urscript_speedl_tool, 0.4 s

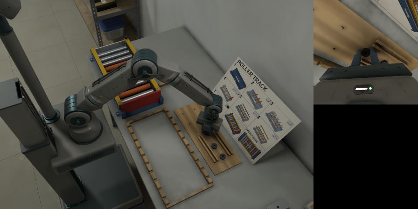R 242 1145 710, 0 100 0, 89 0 -45, 27. Base. Camera 1967, 0 79 61, 100 0 0

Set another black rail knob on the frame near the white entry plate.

speedl(in_tool([0.001, -0.002, -0.113, 0.00, 0.00, 0.00]), a=5)
rq_move(217)
set_base([0.000, 0.000, 0.000])
